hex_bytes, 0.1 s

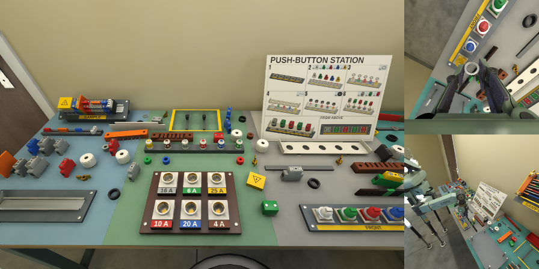R 514 370 213, -1 100 1, -56 -1 83, 30. Base. Camera 484, 0 69 73, 100 0 0

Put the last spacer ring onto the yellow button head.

7C97798928017FB83CD50800800800
